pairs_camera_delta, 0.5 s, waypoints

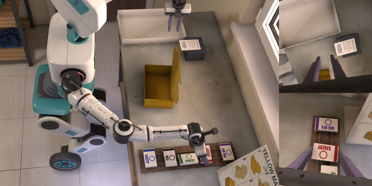R 319 293 1734, 34 50 80, 5 83 -55, 89. L 186 -350 1945, -7 55 83, 100 4 5, 35. Base. Camera 1613, 7 -55 -83

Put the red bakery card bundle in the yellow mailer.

R: position x=-30 y=-56 z=-36 rotation rx=+0.3 ry=-1.6 rz=-2.5 grip=-6 | L: position x=+0 y=+0 z=+0 | base forward=+0 left=+0 turn_left=+0.0
